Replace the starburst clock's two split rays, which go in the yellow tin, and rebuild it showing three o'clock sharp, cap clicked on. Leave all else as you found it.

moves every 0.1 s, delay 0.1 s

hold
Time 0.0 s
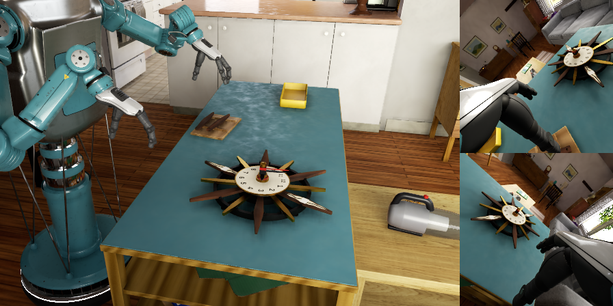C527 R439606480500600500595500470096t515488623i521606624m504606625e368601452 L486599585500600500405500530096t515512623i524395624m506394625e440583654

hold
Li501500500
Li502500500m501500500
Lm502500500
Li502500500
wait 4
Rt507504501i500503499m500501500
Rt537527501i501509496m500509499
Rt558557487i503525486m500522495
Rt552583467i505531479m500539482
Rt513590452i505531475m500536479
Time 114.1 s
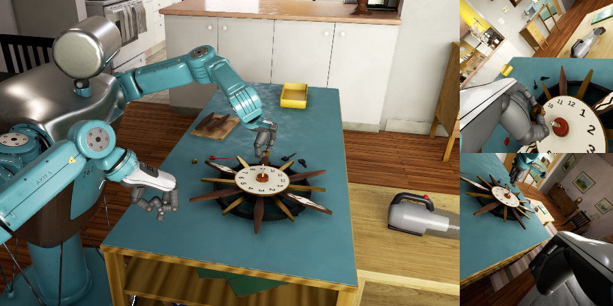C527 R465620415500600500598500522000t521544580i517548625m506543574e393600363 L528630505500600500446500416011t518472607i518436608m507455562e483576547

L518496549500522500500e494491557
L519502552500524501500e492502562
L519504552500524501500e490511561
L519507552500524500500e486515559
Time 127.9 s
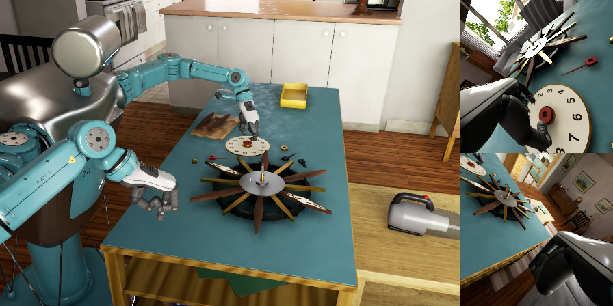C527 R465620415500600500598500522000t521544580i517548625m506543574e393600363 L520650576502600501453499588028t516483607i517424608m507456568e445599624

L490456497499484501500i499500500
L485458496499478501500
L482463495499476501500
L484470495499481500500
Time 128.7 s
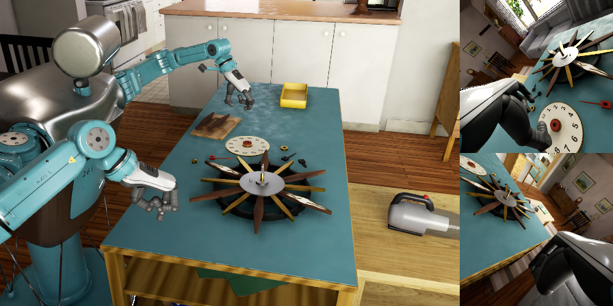C527 R465620415500600500598500522000t521544580i517548625m506543574e393600363 L510622574500600500420500560028t516483607i516423607m507456574e436596627

hold
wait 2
Rt500500502i500503501
Rt499498517i498517504
Rt497481538i498538504
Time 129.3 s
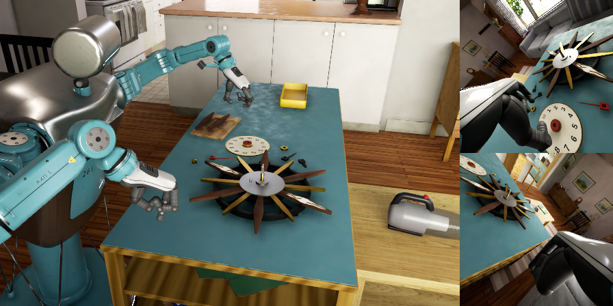C527 R465620415500600500598500522000t521544581i517548625m506543574e393600363 L510620573500600500420499561028t516483607i516423607m507456574e436596627

Rt495454541i498549499
Rt496449527i500542496
Rt497460508
Rt499480498
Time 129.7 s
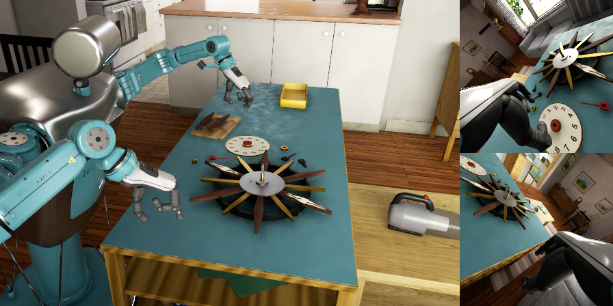C527 R465620415500600500598500522046t517508625i515595627m506543574e393600363 L510620573499600500420499561028t516483607i516423607m507456574e436596627

hold
hold
hold
hold
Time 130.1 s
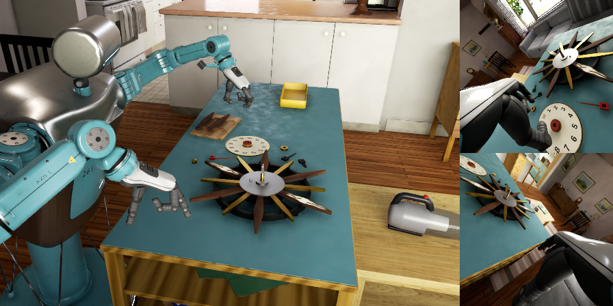C527 R465620415500600500598500522071t515488623i516605624m506543574e393600363 L510620573499600500420499561028t516483607i516423607m507456574e436596627

hold
R504501505t500505501i500489501
R508502512t500511501i500483499
R514502520t500512501i500484496
R520503527500499500500t500511499i500487488
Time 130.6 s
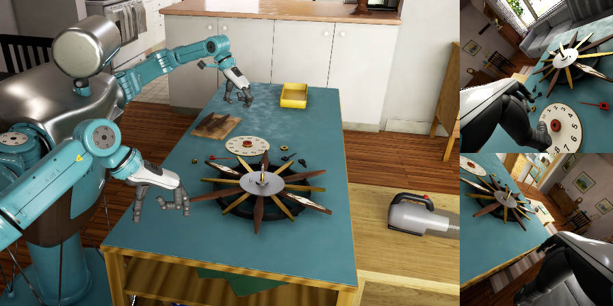C527 R468620418500600500598500522057t516495624i516592624m506543574e396600364 L510620573499600500420499561028t516483607i516423607m507456574e436596627

R525503534500498500500t500510494i501488484
R529503539500497500500t499512487
R530503542500497500500t500512484i500497494
R531502543500496500500t500505491i500499499e548500528
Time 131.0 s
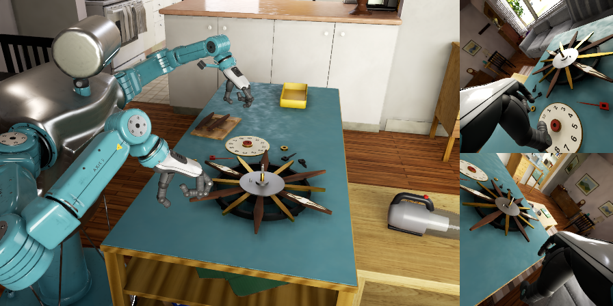C527 R479622433499600500597501525035t516510616i517577608m506543574e416603370 L510620573499600500420499561028t516483607i516423607m507456574e436596627

R531502543500496499500t501505493e544498531
R531501543500495499500t499501500i500498499e540498532
R530502543500495499500t499503500i500496499m500500498
R531501543501495499500t499500500i500499500m500500501
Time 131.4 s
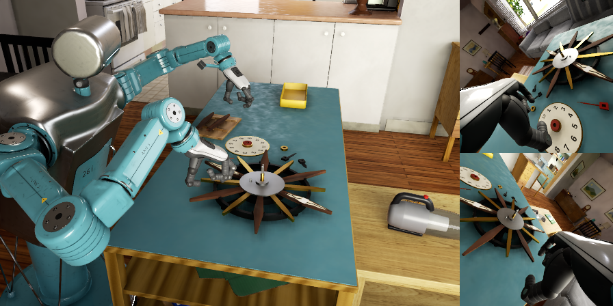C527 R492622451499600499595501531029t516516609i516576607m506543574e436603382 L510620573499600500420499561028t516483607i516423607m507456574e436596627

R531502543501494500500t500502499i500498500m500501500
R531502543500494500500t501501497i500502500m500500501
R530503543500494499500i500502500
R531503542500494499500
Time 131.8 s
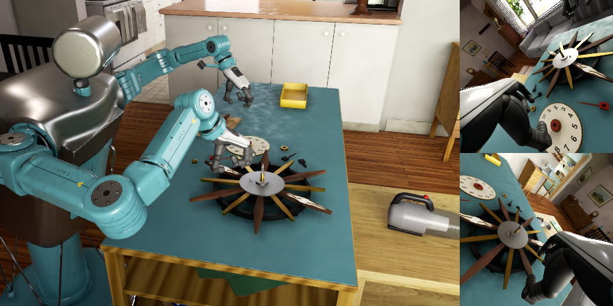C527 R505623469499600499592502539027t516517607i516575607m506544574e449602398 L510620573499600500420499561028t516483607i516423607m507456574e436596627

R531505542501494499500
R531507542501493499500e514495541
R529509539500493499500
R526511535500494499500
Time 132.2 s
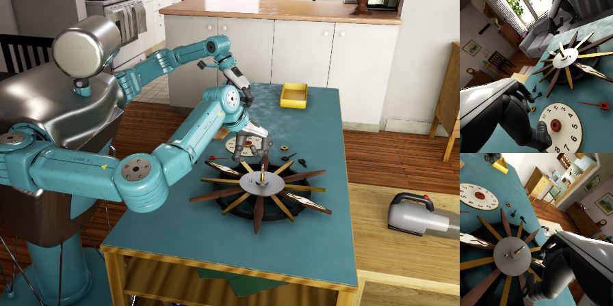C527 R518626487499600499588502548027t516518606i516577607m506543574e458601417 L510620573500600500420499561028t516483607i516423607m507456574e436596627

R521516529501496499500
R516518521501497499500e503503523
R510516512501498499500e502499512
R505513505e501501504
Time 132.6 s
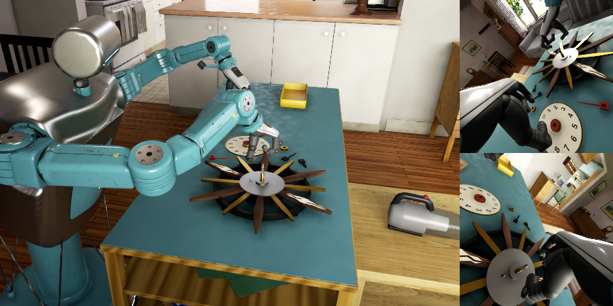C527 R527632498499600499585501553027t516518606i516577607m506543574e460601431 L510620573499600500420499561028t516483607i516423607m507456574e436596627

R502508501e500502500
R501503500500500500500
hold
hold
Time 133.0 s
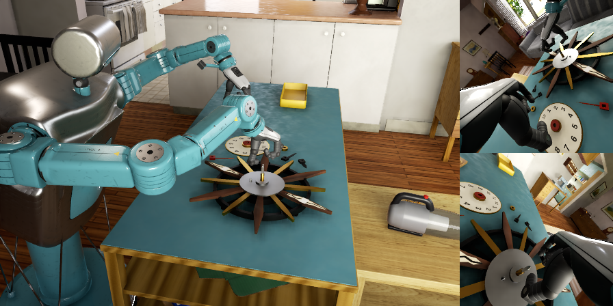C527 R527635499499600500585501553027t516518606i516577607m506543574e460601432 L510620573500600500420499561028t516483607i516423607m507456574e436596627

hold
R500503499
R500507500e499500496
R500511500e499498495
R500513500500499500500e499501496
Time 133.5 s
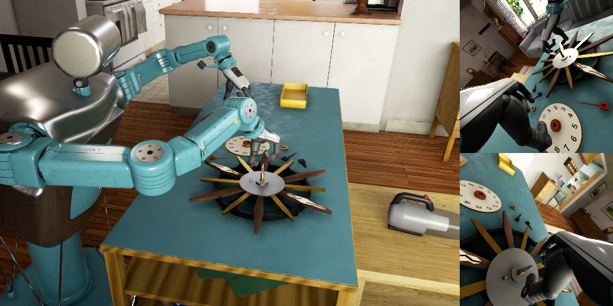C527 R527637499500600500585501553027t516518606i516577607m506543574e460601432 L510620573499600500420499561028t516483607i516423607m507456574e436596627

R499516500
R499518500
R500519500
R500519500500500499500
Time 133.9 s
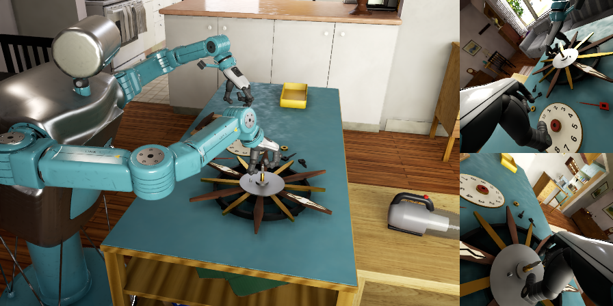C527 R527644499500600500584501554027t516518606i516577607m506543574e460603431 L510620573499600500420499561028t516483607i516423607m507456574e436596627

R500519500
R500517500
R500514500
R500510500t500502500i500497500
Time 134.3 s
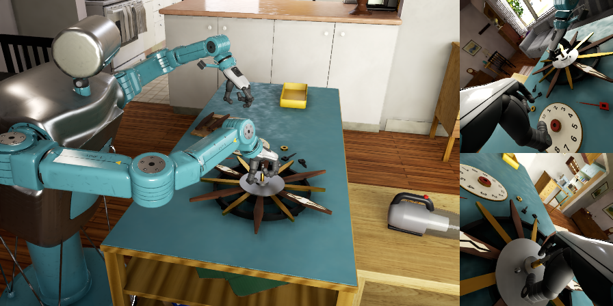C527 R527651499500600500584500554027t516518606i516577607m506543574e460607431 L510620573499600500420499561028t516483607i516423607m507456574e436596627

R500507499t500505500i500495500
R500505499
Rt500499500i500495500
Ri500496501
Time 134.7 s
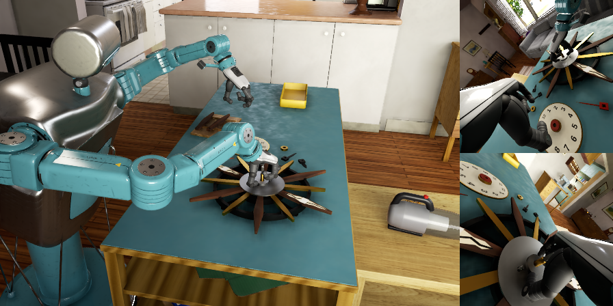C527 R527653499501600500584499554023t516520606i517572607m506543574e460609430 L510620573500600500420500561028t516483607i516423607m507456574e436596627

Ri500496501
Ri500496501
Rt500501500i500499500
Rt501507499i501495498m500500498
R500504500500500501500t501512498i502491496m500500497
Rt501512498i502489496m500500497
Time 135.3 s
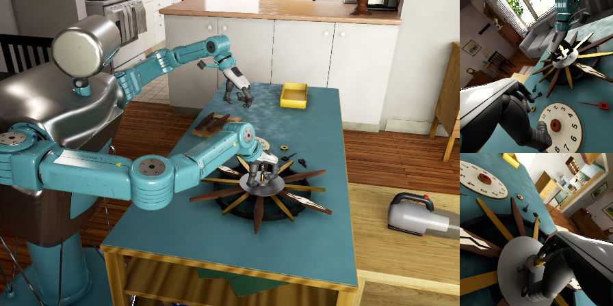C527 R527653499501600500584499554021t516519606i517569607m506543574e460609430 L510620573499600500420499561028t516483607i516423607m507456574e436596627

R500503500i502487496m500500497
Rt501513497m500500497
R500502500i502487495m500500497
R500501500m500500497
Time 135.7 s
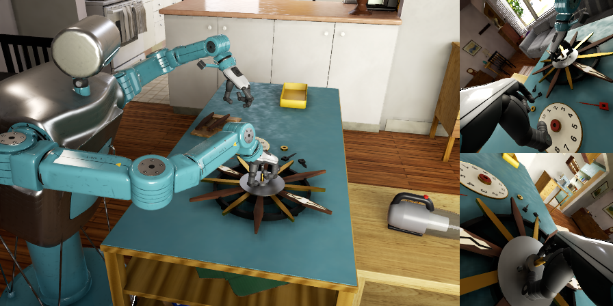C527 R527653499500600500584500554020t516521607i517569607m506543570e460609431 L510620573500600500420499561028t516483607i516423607m507456574e436596627

R500499500
R500497500t501512496m500500497
R500495500t501510496i502488495m500500497
R500492500t500506497i501492497m500500497
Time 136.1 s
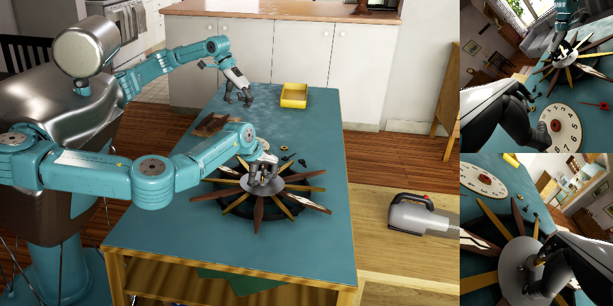C527 R527653499500600500584500554019t516522607i517569608m506543567e460609431 L510620573499600500420499561028t516483607i516423607m507456574e436596627

R500491500t500504498i501493498m500501498
R500491500m500501498
R500490501t500505498i501492497
R500489501t501506497i502491496m500501499
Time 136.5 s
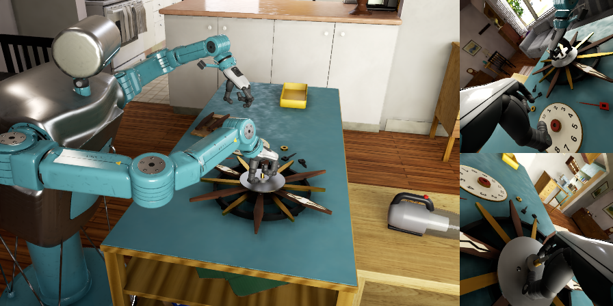C527 R527650499500600500584500554020t516522607i517569608m506544563e460607430 L510620573499600500420499561028t516483607i516423607m507456574e436596627

R500489500t501508497i502490495
R500490500t501509497i502488495e501491499
R500491500t500510496i502487494
R500491500t500512496i502486494
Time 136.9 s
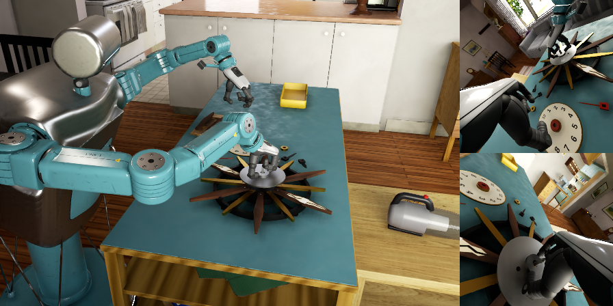C527 R527645499500600500584500554020t517522607i517569608m506545562e460605430 L510620573499600500420499561028t516483607i516423607m507456574e436596627

R500490500
R500490500
R500491500
R500491500
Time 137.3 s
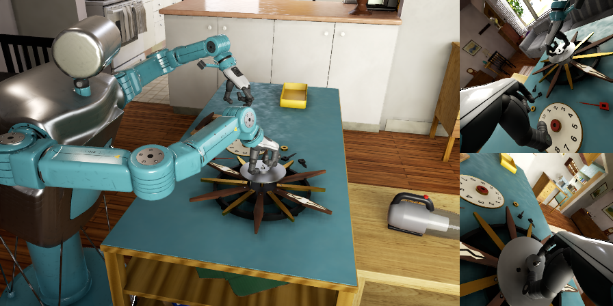C527 R527642499500600500584500554020t516522607i517569608m506545562e460602430 L510620573499600500420499561028t516483607i516423607m507456574e436596627

R500490500
R500490500
R500491500
R500491500
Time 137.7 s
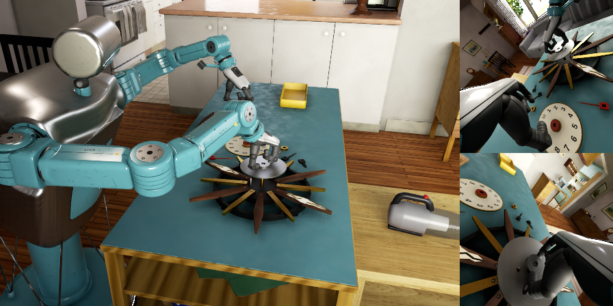C527 R527638499500600500584500554020t516522607i517569608m506545562e460600431 L510620573499600500420499561028t516483607i516423607m507456574e436596627

R500490500
R500490501
R500491501
R500493500
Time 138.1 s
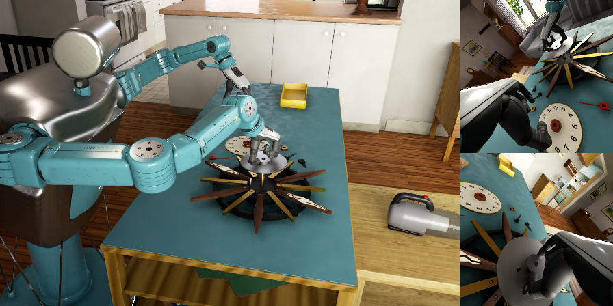C527 R527634499500600500584500554020t516522607i517569608m506545562e461598431 L510620573499600500420499561028t516483607i516423607m507456574e436596627

hold
hold
hold
R496498494
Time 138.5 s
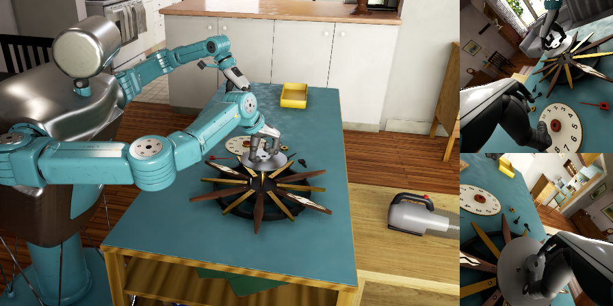C527 R527632499500600500584500554020t516522607i517569608m506545562e461598432 L510620573499600500420499561028t516483607i516423607m507456574e436596627

R492498487
R488497478
R484496471500501500500e493499464
R479495463500502500500e489499456
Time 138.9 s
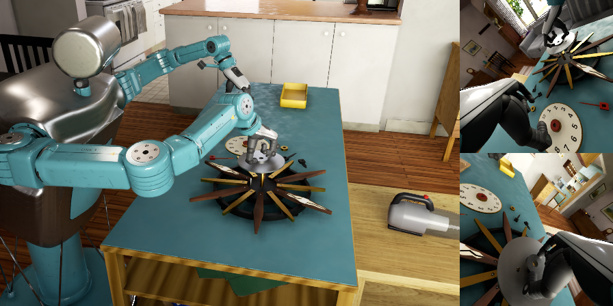C527 R524632494500600500584500554020t516522607i517569608m506545562e460598425 L510620573499600500420499561028t516483607i516423607m507456574e436596627

R475494457500503500500e485500453
R474494454500504501500e481501453
R473494454500504501500e478500455
R473494454500505501500e475500457
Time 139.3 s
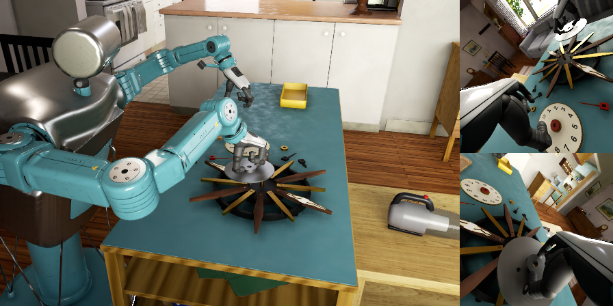C527 R514630477501600500586499550020t516522607i517569608m506545562e453598406 L510620573499600500420500561028t516483607i516423607m507456574e436596627

R474494454500506501500e473499459
R474494454500506501500
R474494454500506501500
R473493453500506501500
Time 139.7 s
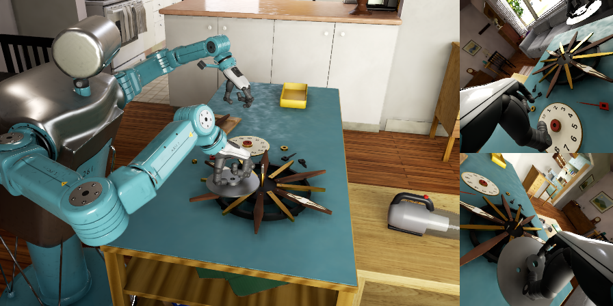C527 R503627458501600500590499543020t516522607i517569608m506545562e442598388 L510620573499600500420499561028t516483607i516423607m507456574e436596627

R473494453500507501500
R474494454499507500500
R474494454499506500500e457497473
R474493453500506501500e454495476
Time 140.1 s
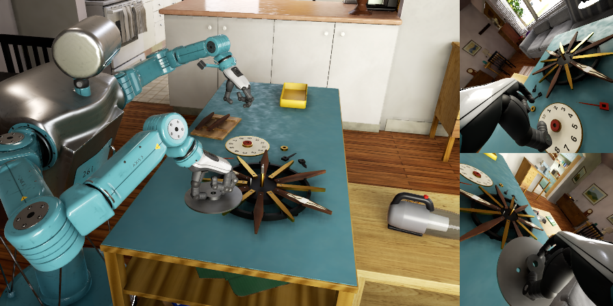C527 R491625438501600500594499534020t516522607i517569608m506545562e425599374 L510620573499600500420499561028t516483607i516423607m507456574e436596627

R473493453500506501500
R473494454500505501500
R474495455500504501500
R476494457500503500500
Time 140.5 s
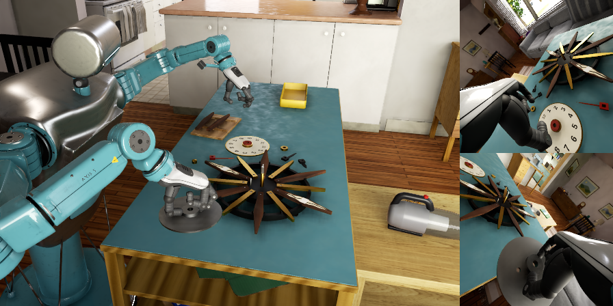C527 R480623418500600500596500527020t516522607i517569608m506545562e405598365 L510620573499600500420499561028t516483607i516423607m507456574e436596627

R477494459500503500500
R480495465
R484496472
R488497479
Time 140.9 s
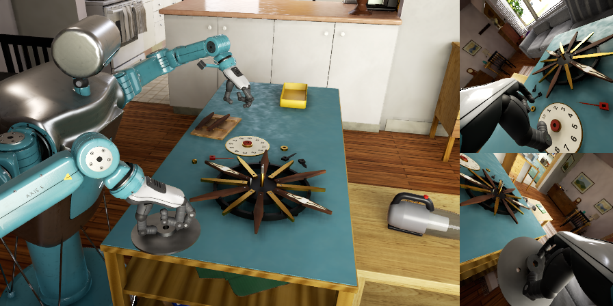C527 R470620401501600501597499523020t516522607i517569608m506545562e386597363 L510620573499600500420499561028t516483607i516423607m507456574e436596627

R492497485
R496498493
R499499498499501500500
hold
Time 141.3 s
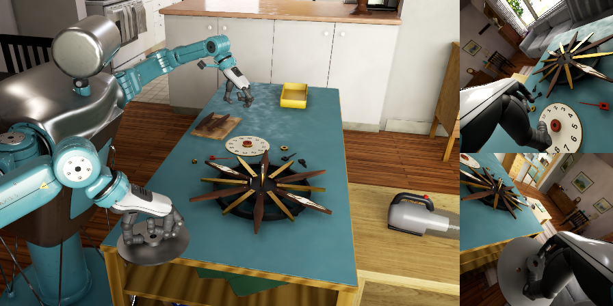C527 R466620395500600500597500523020t516522607i517569608m506545562e380597363 L510620573499600500420499561028t516483607i516423607m507456574e436596627

hold
Rt502512495
Lt500501504i499497506
Lt501508512i498488514
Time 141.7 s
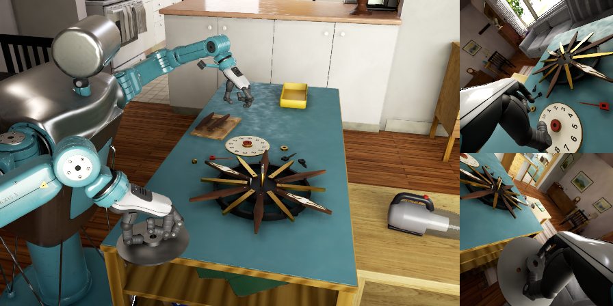C527 R466620395500600500598500522020t516522607i517569608m506545562e380597363 L510620573499600500420499561028t516483607i516423607m507456574e436596627

Lt501519516i499478516
Lt498525512i500476510
Lt499520505
Lt499512500
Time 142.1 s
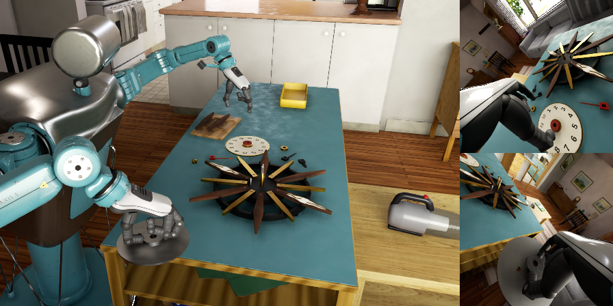C527 R466620395500600500598500522020t516522607i517569608m506545562e380597363 L510620573499600500420499561057t517500623i514401624m507456574e436596627

Lt500505499i501499500
hold
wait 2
B500500499
B500498490
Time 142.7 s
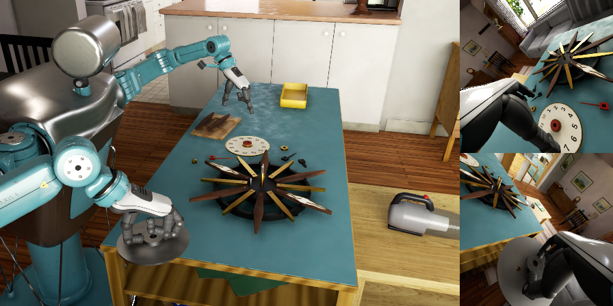C527 R466620395500600500598500522020t516522607i517569608m506545562e380597363 L510620573499600500420499561072t516512623i516395624m507456574e436596627

B501494473
B501490456
B501488446
B501487442
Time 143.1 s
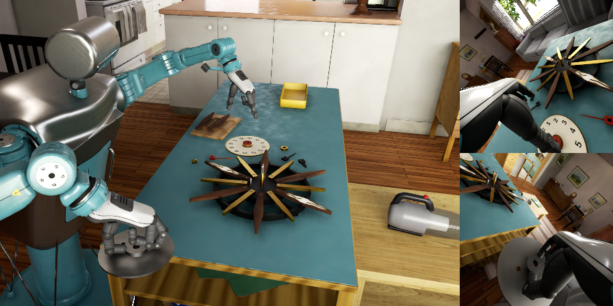C527 R457620385500600499599500514020t517522607i517569608m506545562e369597359 L514620559499600500425499566072t516512623i516394624m507456574e445596618

B501488446
B501491457
B501495473
hold
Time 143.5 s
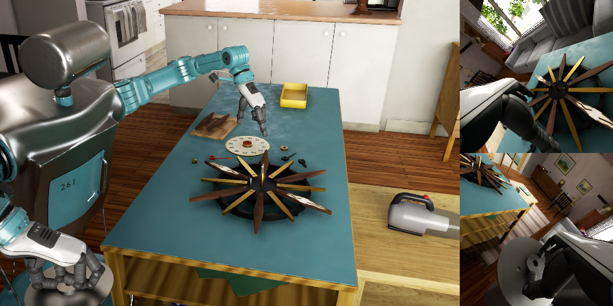C527 R435620365501600500600499498020t517522607i517569608m506545562e344597354 L520620528499600501437499578072t516512623i516394624m507456574e461596598

hold
R500499501
hold
hold
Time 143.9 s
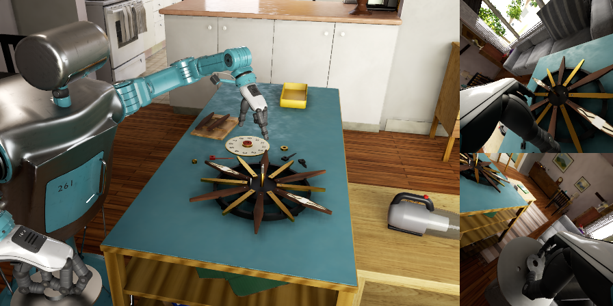C527 R433620363500600500600500496020t517522607i517569608m506545562e342597354 L520620525500600500438499579072t516512623i516394624m507456574e463596596

L504503495500499500500t500491501i500503501
L508505488500496500500t500485502i500509502
L514507478500489500500t500484501i500511501
L520508470500481500500t499487500i499512500
